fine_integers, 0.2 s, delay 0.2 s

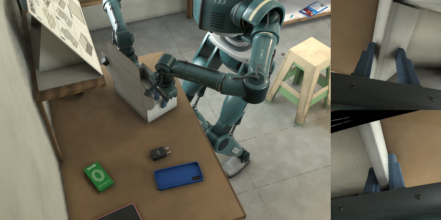R 457 -98 24, 0 -1 -100, -1 -100 1, 9. L 456 112 64, 1 -19 -98, -1 -98 19, 33. Base. Camera 1095 977 1184, -41 -54 -74, -78 63 -3
45744,-9828,2365,31341,-108,70,921,45627,11232,6369,29473,-190,182,3332,0,0,0

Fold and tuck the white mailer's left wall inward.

45700,-9903,1344,31327,-61,-94,630,45754,11393,3463,32609,-242,133,4135,-1,-1,-1
